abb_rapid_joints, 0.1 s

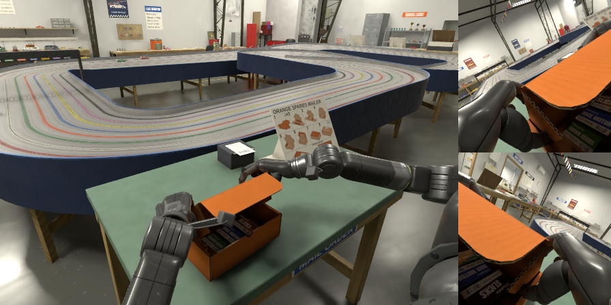R joints 41 45 -47 109 40 -35 33, 538 -105 108, 33 43 -84, 80 35 49, 49, tips 15 14 125, 24 79 125, 6 78 125, -10 40 66, -21 39 59. L joints 33 41 -39 113 34 -41 33, 530 103 108, 35 -41 -84, -82 30 -49, 49, tips 16 -14 125, 24 -79 126, 6 -78 125, -10 -40 66, -22 -39 60. Torso joints 277. Base. Camera 54 364 534, 71 -56 -42, -62 -79 1
T_ROB_R: MoveAbsJ [40.8,45.3,-47.4,109.3,40.3,-34.7,32.6], vmax, fine, tool0;
T_ROB_R: g_MoveTo 49.1;
T_ROB_R: Set_thumb [15.4,14.3,124.7];
T_ROB_R: Set_index [23.9,78.7,125.4];
T_ROB_R: Set_middle [5.9,78.1,125.3];
T_ROB_R: Set_ring [-9.8,40.3,65.7];
T_ROB_R: Set_little [-21.1,38.7,59.2];
T_ROB_L: MoveAbsJ [33.4,40.7,-38.7,112.8,33.9,-41.5,33.1], vmax, fine, tool0;
T_ROB_L: g_MoveTo 49.0;
T_ROB_L: Set_thumb [15.7,-14.5,124.7];
T_ROB_L: Set_index [24.2,-78.8,125.7];
T_ROB_L: Set_middle [6.1,-78.1,125.2];
T_ROB_L: Set_ring [-9.7,-39.8,65.8];
T_ROB_L: Set_little [-21.6,-38.9,59.7];
Set_torso [276.9];
Set_base [0.0,0.0,0.0];

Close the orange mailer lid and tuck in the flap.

T_ROB_R: MoveAbsJ [40.6,45.4,-47.5,108.9,40.4,-34.3,32.4], vmax, fine, tool0;
T_ROB_R: g_MoveTo 46.3;
T_ROB_R: Set_thumb [15.6,15.8,124.8];
T_ROB_R: Set_index [23.5,76.2,125.3];
T_ROB_R: Set_middle [6.1,77.6,125.3];
T_ROB_R: Set_little [-20.7,38.8,59.2];
T_ROB_L: MoveAbsJ [33.4,40.6,-38.7,112.6,33.9,-41.5,33.1], vmax, fine, tool0;
T_ROB_L: g_MoveTo 45.9;
T_ROB_L: Set_thumb [15.7,-16.5,124.7];
T_ROB_L: Set_index [23.9,-75.6,125.5];
T_ROB_L: Set_middle [6.0,-78.9,125.2];
T_ROB_L: Set_ring [-9.8,-40.5,65.2];
T_ROB_L: Set_little [-21.0,-38.8,59.7];
